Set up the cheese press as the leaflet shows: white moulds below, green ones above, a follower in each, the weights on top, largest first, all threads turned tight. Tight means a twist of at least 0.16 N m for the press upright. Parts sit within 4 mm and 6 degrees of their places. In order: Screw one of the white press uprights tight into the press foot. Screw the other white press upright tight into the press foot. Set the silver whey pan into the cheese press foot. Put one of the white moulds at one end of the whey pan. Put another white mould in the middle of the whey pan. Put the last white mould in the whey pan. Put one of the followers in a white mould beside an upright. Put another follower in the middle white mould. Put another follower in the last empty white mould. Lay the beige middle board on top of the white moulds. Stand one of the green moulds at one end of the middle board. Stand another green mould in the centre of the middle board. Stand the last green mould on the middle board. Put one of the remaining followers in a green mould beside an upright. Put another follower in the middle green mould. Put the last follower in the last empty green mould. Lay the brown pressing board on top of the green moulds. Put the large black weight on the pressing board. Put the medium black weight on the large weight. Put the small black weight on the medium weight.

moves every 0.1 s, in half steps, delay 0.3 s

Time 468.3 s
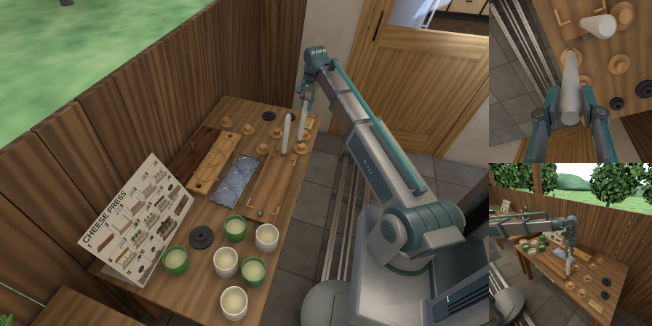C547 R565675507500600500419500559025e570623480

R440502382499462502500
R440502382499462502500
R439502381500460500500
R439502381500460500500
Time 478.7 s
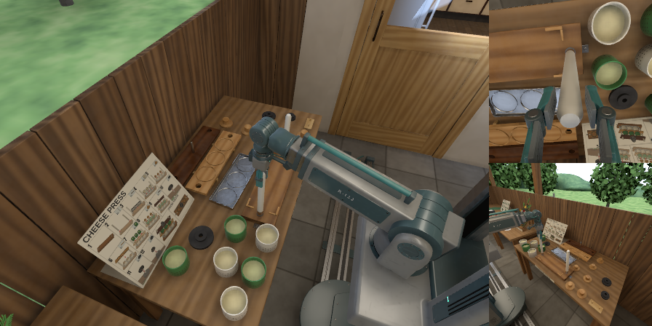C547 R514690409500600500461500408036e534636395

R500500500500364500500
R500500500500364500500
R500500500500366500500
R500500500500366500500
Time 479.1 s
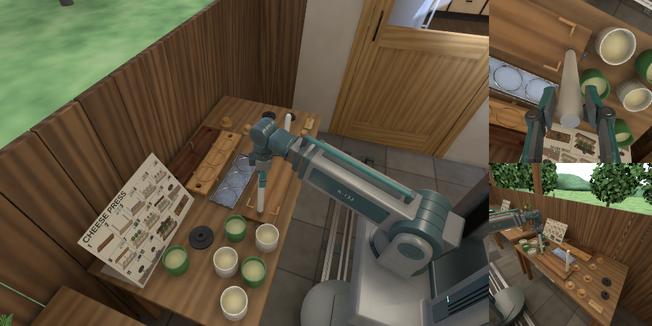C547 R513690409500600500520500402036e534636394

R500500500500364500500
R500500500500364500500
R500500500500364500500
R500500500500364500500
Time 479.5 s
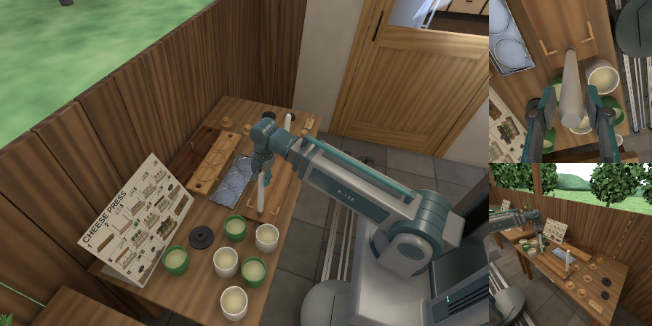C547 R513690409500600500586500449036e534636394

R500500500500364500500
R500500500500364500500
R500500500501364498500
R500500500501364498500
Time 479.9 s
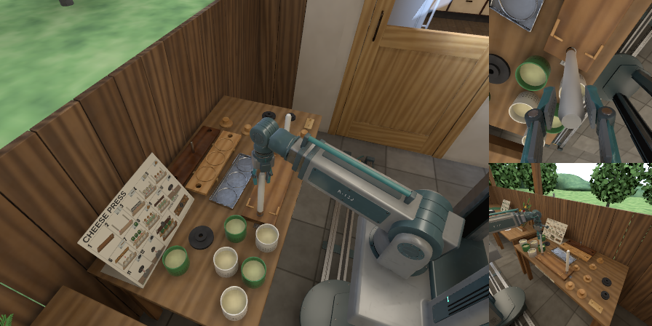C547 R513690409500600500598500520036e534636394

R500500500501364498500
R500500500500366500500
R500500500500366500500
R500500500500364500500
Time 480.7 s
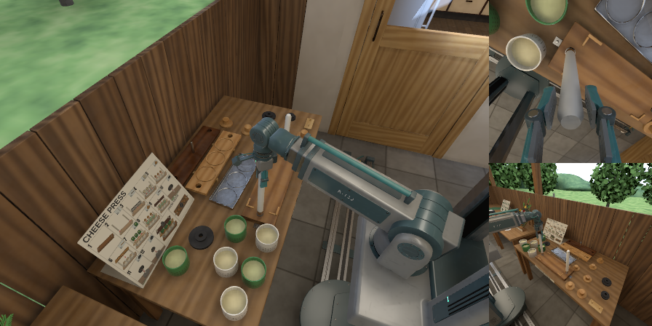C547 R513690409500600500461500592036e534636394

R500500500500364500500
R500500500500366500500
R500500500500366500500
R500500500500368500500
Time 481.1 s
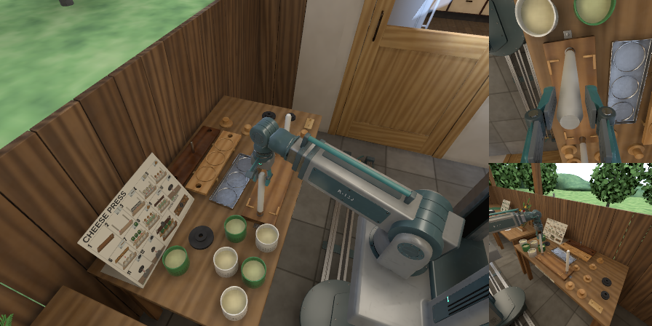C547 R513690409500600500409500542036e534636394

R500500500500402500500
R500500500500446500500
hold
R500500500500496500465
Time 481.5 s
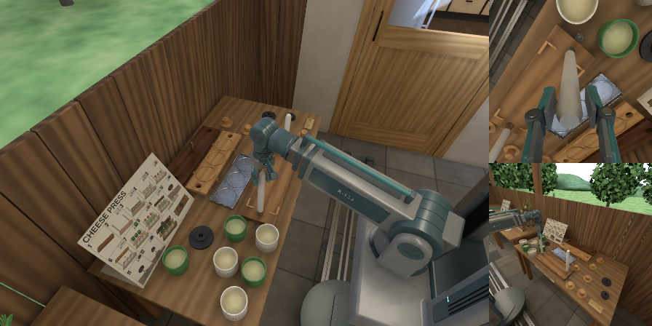C547 R513690409500600500408500462036e534636395

hold
hold
hold
hold
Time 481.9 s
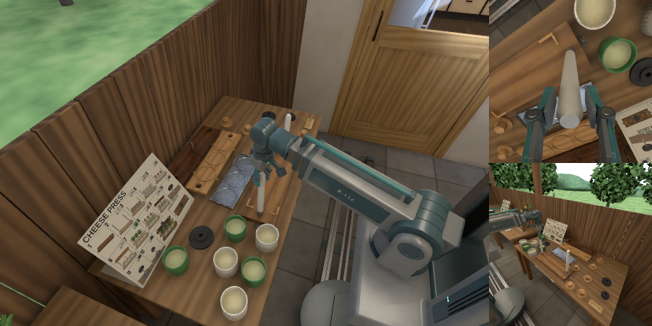C547 R513690409500600500425500433036e534636395

hold
R500500500500504500500
R500500500500538500500
R500500500500582500500
R498500499500618500500
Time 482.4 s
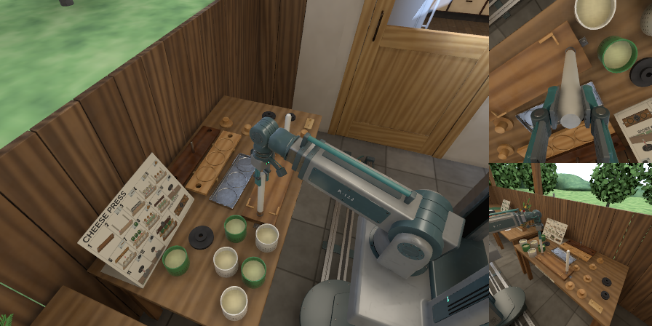C547 R514690409500600500425500433025e534636395

R498500499500632500500
R498500499500634500500
R498500499500636500500
R498500499500636500500
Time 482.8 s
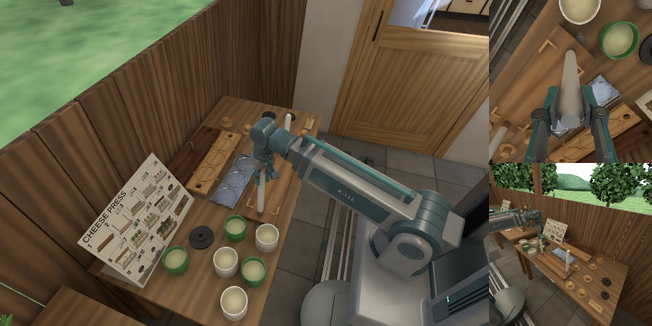C547 R514690409500600500405500468025e534636395

R498500499500636500500
R498500499500636500500
R498500499500636500500
R498500499500636500500
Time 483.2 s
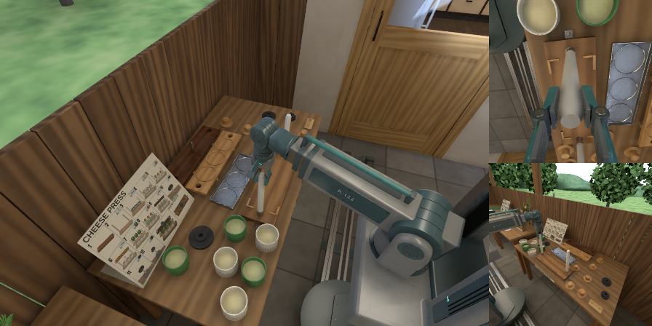C547 R514690409500600500408500539025e534636395

R498500499500636500500
R497500500500636500500
R497500500500636500500
R497500500500636500500
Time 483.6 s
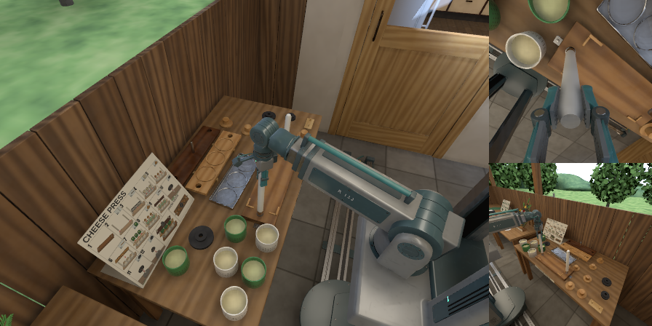C547 R514690409500600500477500597025e534636394

R498500499500634500500
R497500500500634500500
R499500502500636500500
R499500502500636500500
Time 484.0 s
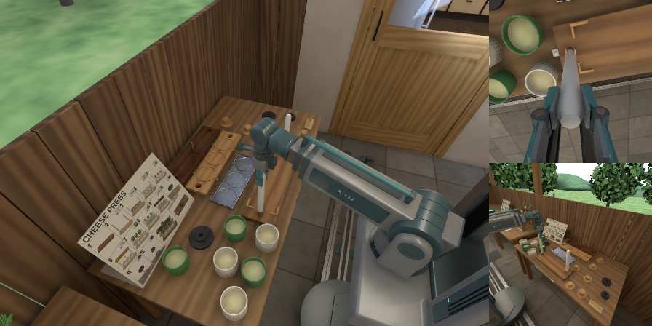C547 R514690409500600500548500588025e534636394

R500500500500636500500
R500500500500636500500
R500500500500636500500
R500500500500636500500
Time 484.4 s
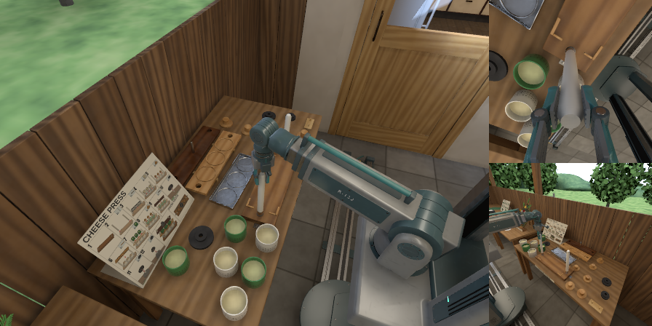C547 R514690409500600500599500513025e534636395

R500500500500636500500
R500500500500636500500
R500500500500636500500
R500500500500636500500
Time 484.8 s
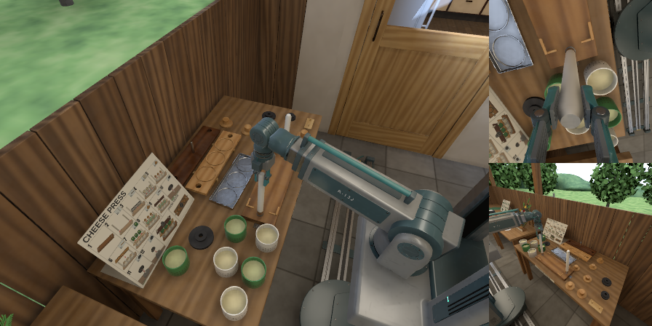C547 R514690409500600500583500444025e534636395

R500500500500632500500
R500500500500598500500
R500500500500554500500
hold
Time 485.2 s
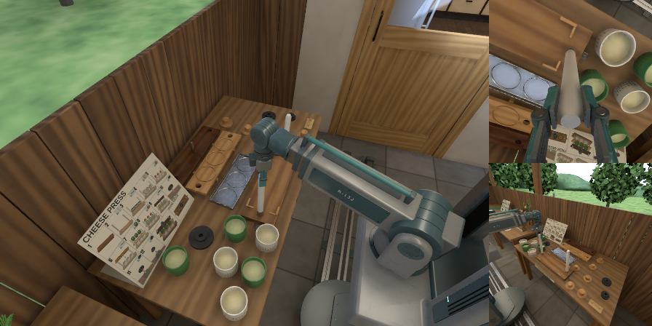C547 R514690409500600500503500400025e534636395

hold
hold
R498500499500500500510
hold
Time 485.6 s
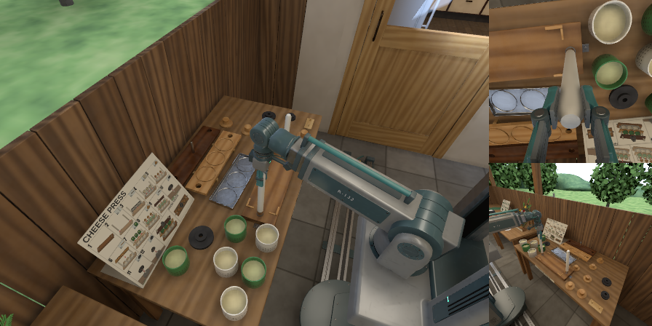C547 R514690409500600500461500408025e534636394

hold
hold
R502500501500496500500
R502500501500462500500
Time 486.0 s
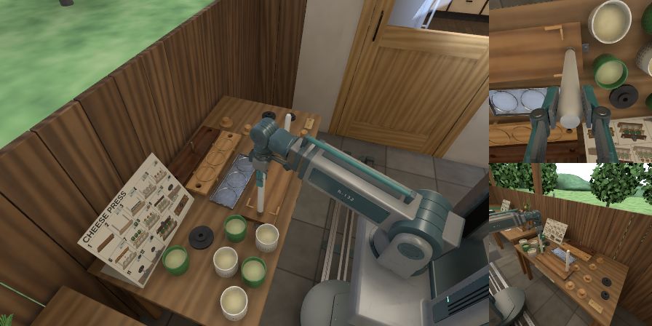C547 R513690409500600500460500408032e534636394

R500500500500418500500
R500500500500382500500
R500500500500368500500
R500500500500364500500
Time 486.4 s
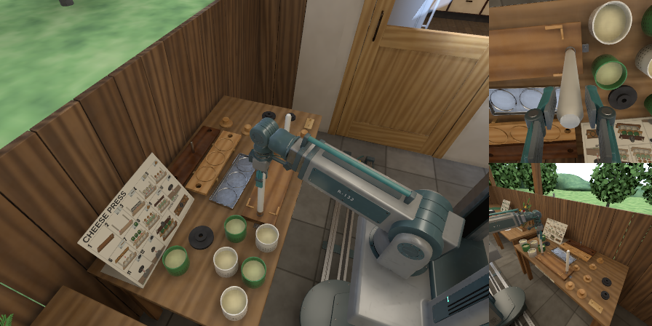C547 R514690409500600500466500406036e534636394

R500500500500364500500
R500500500500364500500
R500500500500364500500
R500500500500366500500
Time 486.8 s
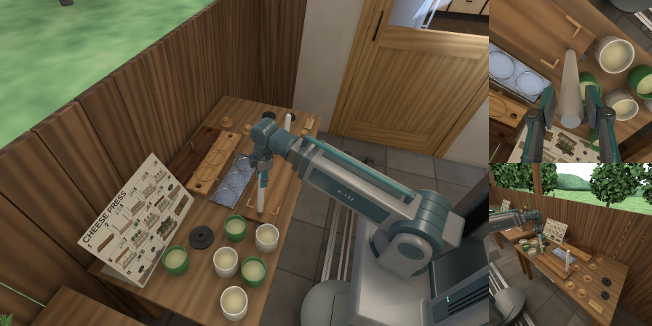C547 R514690409500600500540500408036e534636395

R500500500500366500500
R500500500500364500500
R500500500500364500500
R500500500500364500500
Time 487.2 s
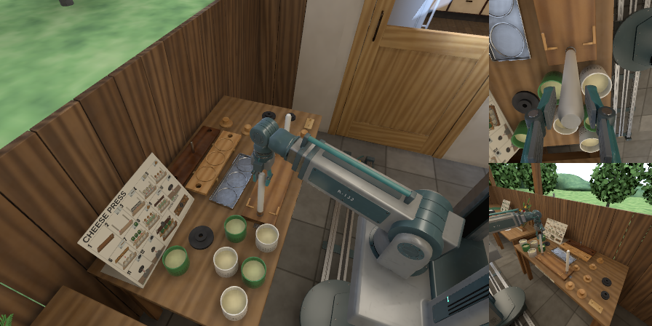C547 R514690409500600500595500468036e534636395

R500500500500364500500
R500500500500364500500
R500500500500364500500
R500500500500364500500
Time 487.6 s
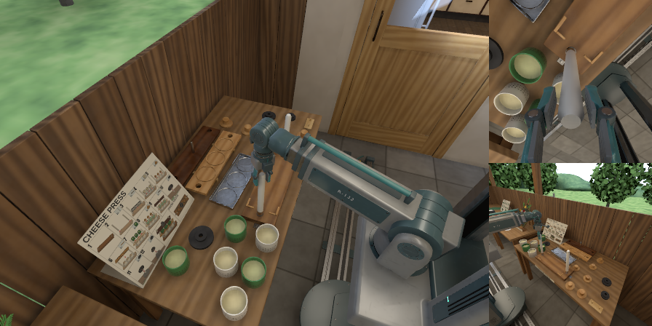C547 R514690409500600500592500539036e534636395

R500500500500364500500
R500500500500364500500
R500500500500364500500
R500500500502364501500
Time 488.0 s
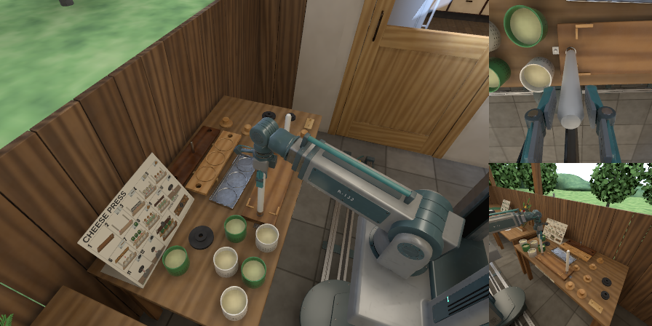C547 R514690409500600500522500597036e534636395

R500500500502364501500
R500500500500364500500
R500500500500366500500
R500500500500366500500
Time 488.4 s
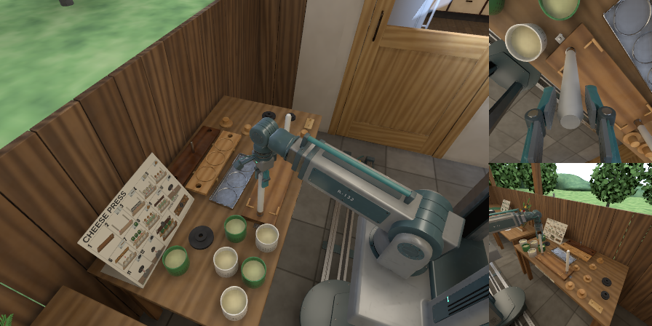C547 R514690409500600500451500587036e534636395

R500500500500364500500
R500500500500364500500
R500500500500366500500
R500500500500402500500
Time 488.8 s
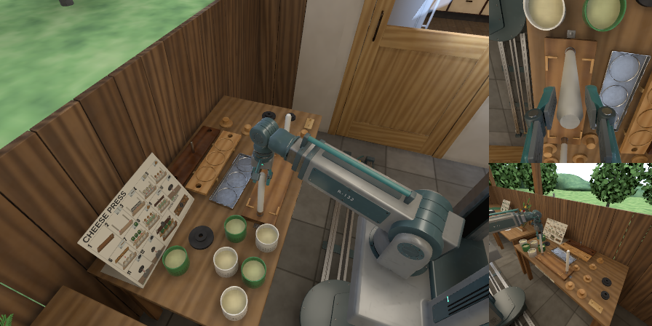C547 R514690409500600500401500513036e534636394

R500500500500446500500
hold
R500500500500496500465
hold
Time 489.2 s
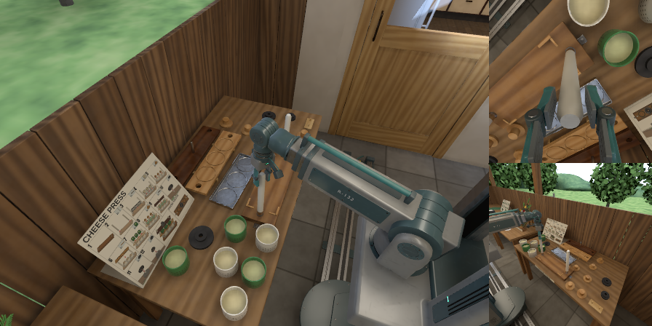C547 R514690409500600500421500439036e534636395

hold
hold
R498500499500504500500
R498500499500538500500
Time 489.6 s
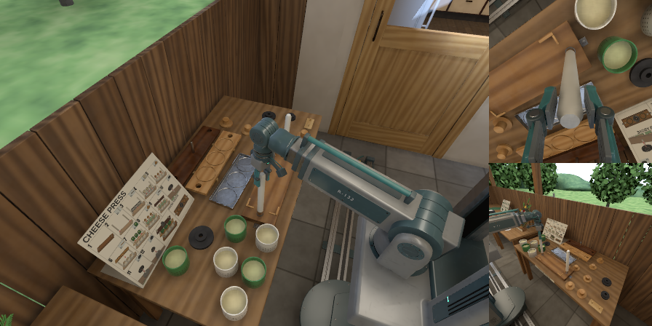C547 R514690409500600500426500433029e534636395

R500500500500584500500
R500500500500618500500
R500500500500632500500
R498500499500634500500
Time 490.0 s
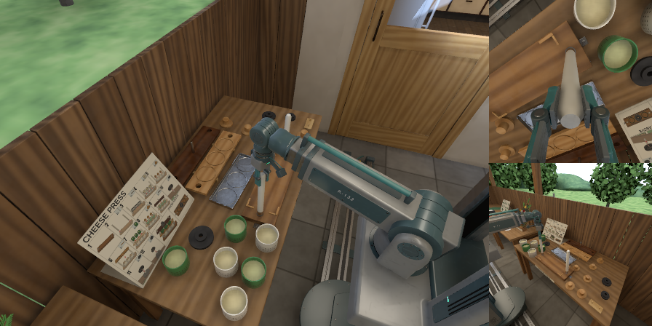C547 R514690409500600500425500434025e534636394

R498500499500636500500
R498500499500636500500
R498500499500636500500
R498500499500636500500
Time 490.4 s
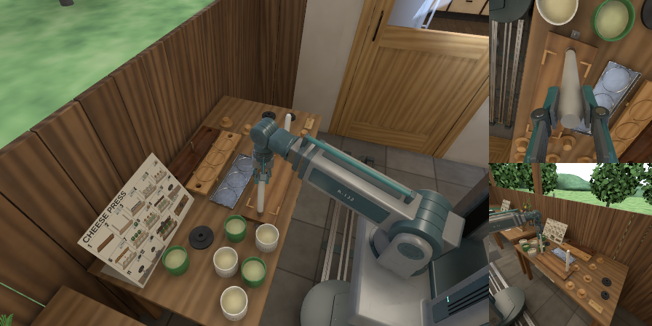C547 R514690409500600500400500498025e534636395

R498500499500636500500
R498500499500636500500
R498500499500636500500
R498500499500636500500
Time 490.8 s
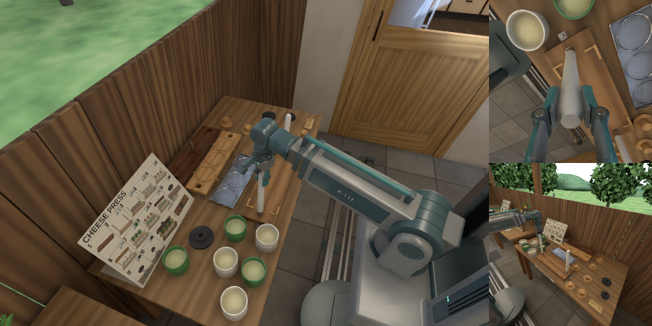C547 R514690409500600500439500579025e534636394

R498500499500636500500
R497500500500636500500
R497500500500636500500
R499500502500636500500
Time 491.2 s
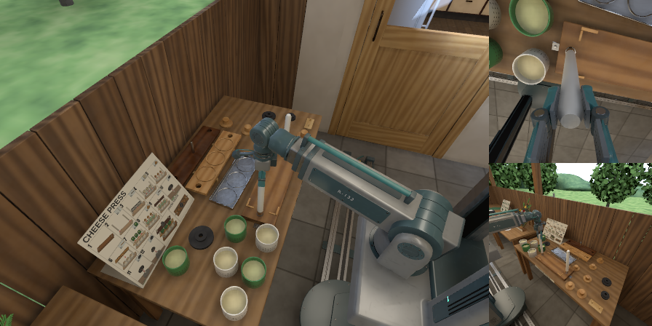C547 R514690409500600500518500598025e534636394

R500500500500636500500
R498500499500636500500
R498500499500636500500
R500500500500636500500
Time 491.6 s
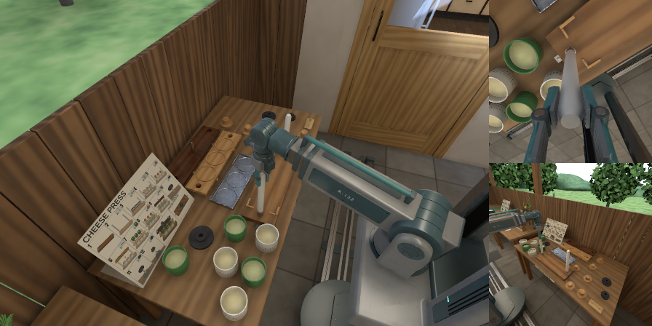C547 R514690409500600500579500561025e534636394

R500500500500634500500
R500500500500636500500
R500500500500636500500
R500500500500636500500
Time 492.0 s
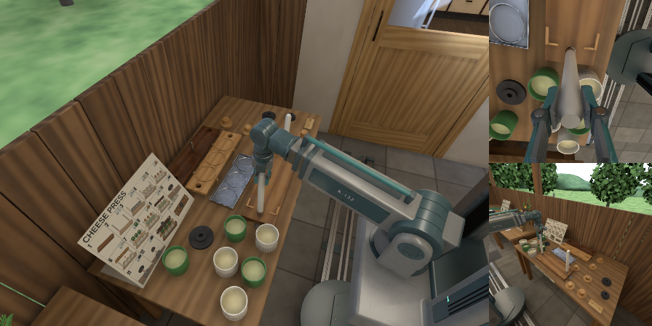C547 R514690409500600500598500482025e534636394

R500500500500636500500
R500500500500636500500
R500500500500632500500
R500500500500598500500
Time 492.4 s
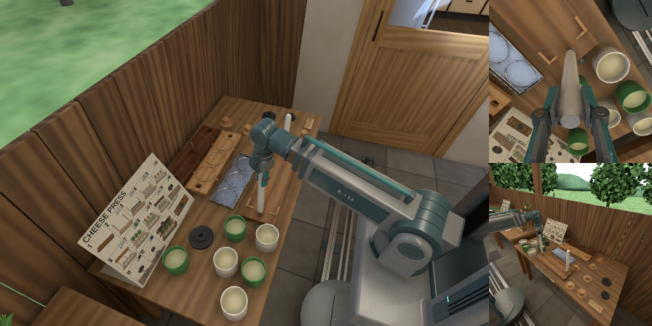C547 R514690409500600500553500415025e534636394

R498500499500554500500
hold
hold
hold
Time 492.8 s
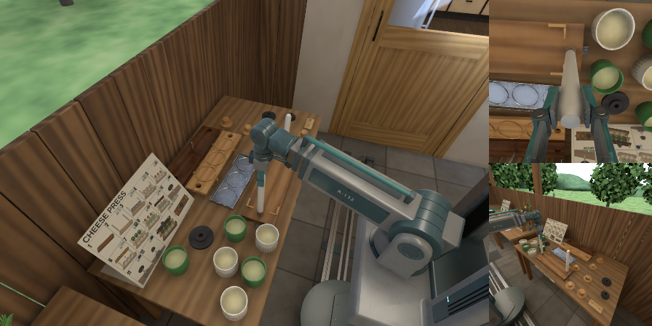C547 R514690409500600500474500403025e534637394

R500500500500500500510
hold
hold
hold
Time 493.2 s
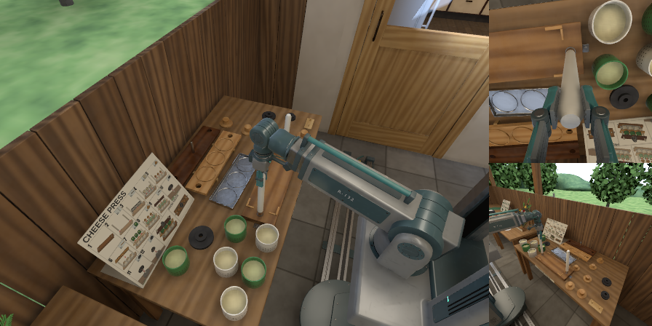C547 R514690409500600500460500408025e534637394

R500500500500496500500
R500500500500464500500
R500500500500422500500
R500500500500390500500
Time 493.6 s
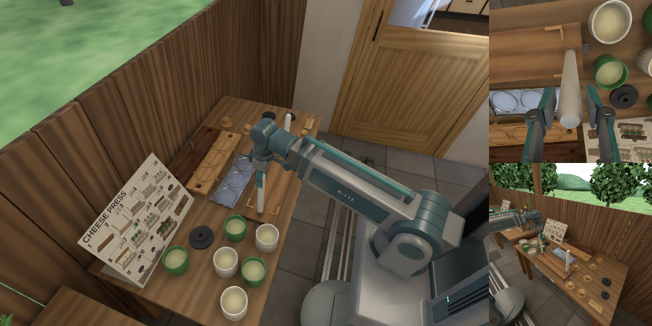C547 R514690409500600500460500408035e534637394

R500500500500378500500
R500500500500374500500
R500500500500374500500
R500500500500374500500
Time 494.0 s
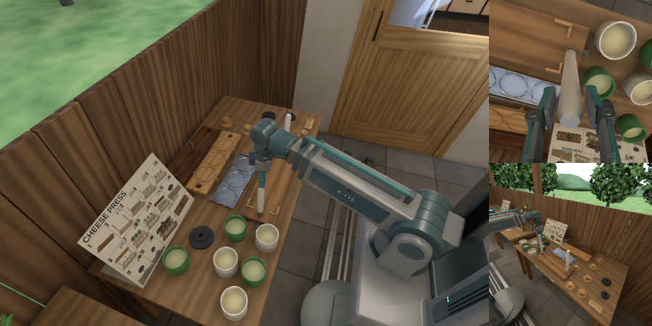C547 R514690409500600500507500400035e534637394

R500500500500374500500
R500500500500372500500
R500500500500372500500
R500500500500374500500
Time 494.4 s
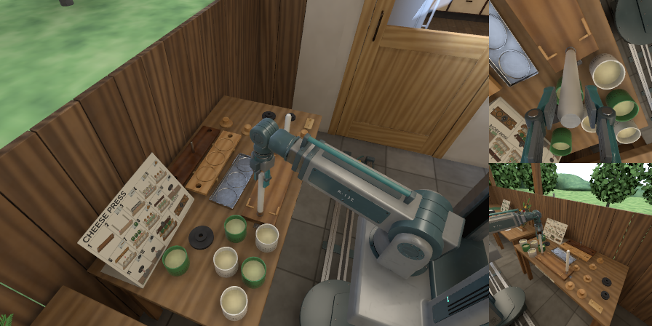C547 R514690409500600500575500433035e534637394

R500500500500374500500
R500500500500374500500
R500500500500372500500
R500500500501374498500
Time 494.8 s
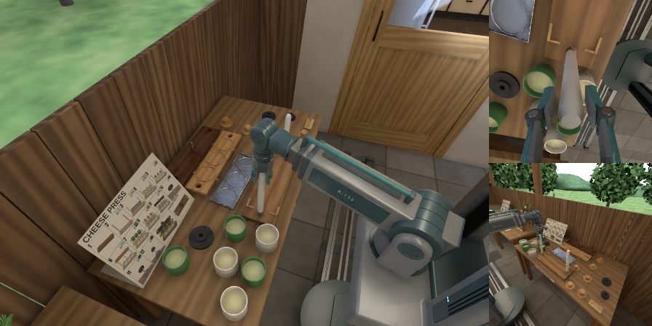C547 R514690409500600500600500505035e534637394

R500500500501374498500
R500500500500374500500
R500500500500372500500
R500500500500372500500
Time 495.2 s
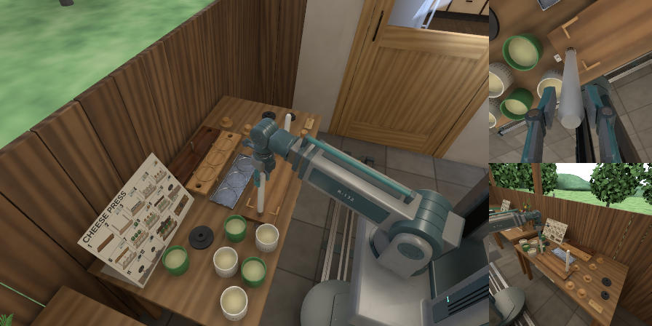C547 R514690409500600500567500574035e534637394

R500500500500374500500
R500500500500374500500
R500500500500374500500
R500500500500374500500
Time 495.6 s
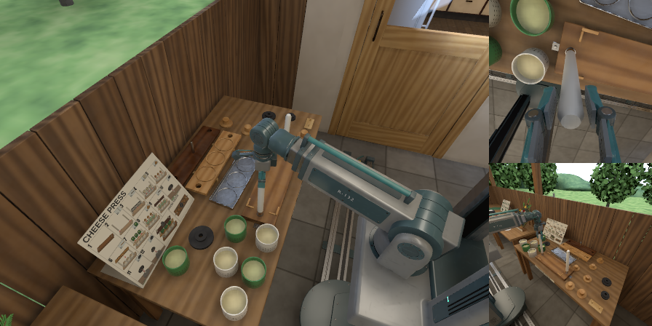C547 R514690409500600500495500600035e534637394

R500500500500374500500
R500500500500372500500
R500500500500372500500
R500500500500374500500
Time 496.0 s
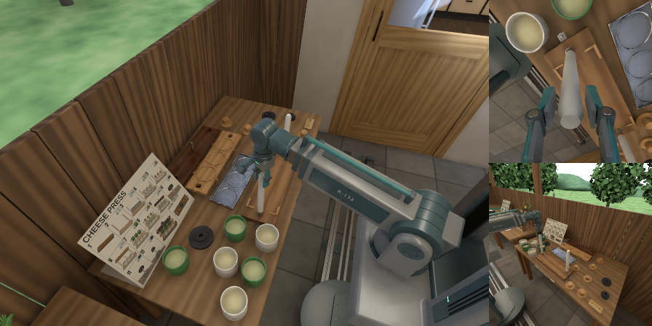C547 R514690409500600500427500568035e534637394

R500500500500374500500
R500500500500374500500
R500500500500376500500
R500500500500408500500
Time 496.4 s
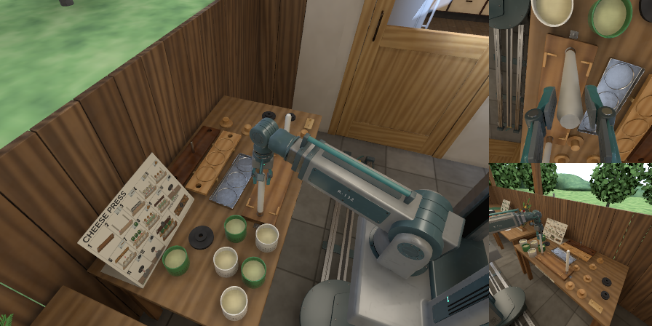C547 R514690409500600500400500497035e534637395

R500500500500450500500
hold
R500500500500496500465
hold
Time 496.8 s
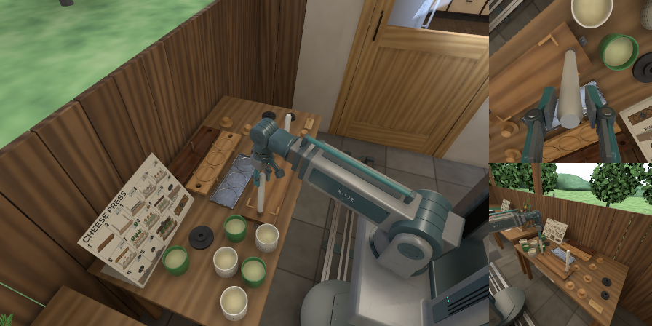C547 R514690409500600500423500436035e534637395

hold
hold
hold
hold
